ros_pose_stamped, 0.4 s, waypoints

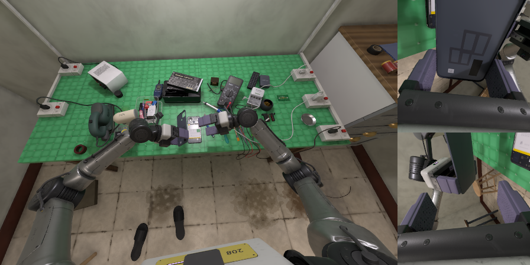R 463 -74 153, 5 94 -34, -2 -34 -94, 94. L 445 39 115, -4 -78 -63, -4 -63 78, 76. Camera 218 -9 667, 40 -6 -92, -15 -99 0
right_pose: {position: {x: 0.4626, y: -0.0743, z: 0.1525}, orientation: {x: -0.819, y: 0.024, z: -0.014, w: 0.574}}
right_gripper: {position: 0.0935}
left_pose: {position: {x: 0.4445, y: 0.0391, z: 0.1155}, orientation: {x: 0.902, y: -0.025, z: -0.011, w: 0.431}}
left_gripper: {position: 0.0758}

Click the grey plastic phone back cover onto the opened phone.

right_pose: {position: {x: 0.4447, y: -0.0638, z: 0.1693}, orientation: {x: -0.710, y: 0.018, z: -0.020, w: 0.703}}
left_pose: {position: {x: 0.4048, y: -0.0047, z: 0.1619}, orientation: {x: 0.741, y: -0.019, z: -0.019, w: 0.671}}
left_gripper: {position: 0.0731}
